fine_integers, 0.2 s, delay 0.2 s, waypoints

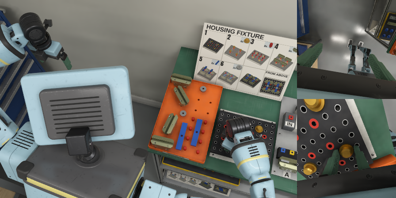R 422 -434 41, 0 0 -100, -97 23 0, 35. L 414 293 361, 0 0 -100, 0 -100 0, 110. Base. Camera -37 -343 1294, 40 22 -89, 35 -93 -8
42191,-43438,4118,-19545,24573,29,3529,41356,29272,36136,31416,22,10,11000,0,0,0

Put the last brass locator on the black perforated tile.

42206,-43444,4951,-19546,24571,-1,3278,41354,29272,36145,31417,20,8,11000,-58,26,-5
